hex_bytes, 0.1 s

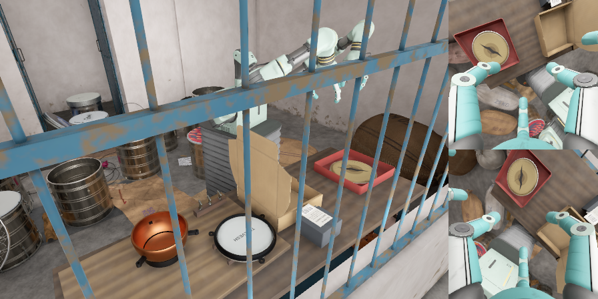R 417 354 1126, 26 94 24, -68 35 -64, 87, tips 0 -52 147, 44 25 147, -44 26 147. L 541 357 1251, -24 94 -24, -69 -34 -64, 87, tips 0 51 146, 45 -25 147, -44 -26 147. Base. Camera 822, -3 46 89, 100 6 0

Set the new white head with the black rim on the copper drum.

7998EC75A80E7DF7AA6158008008008008008008008008007568EE80C7EA8207B1620800800800800800800800800800800800800
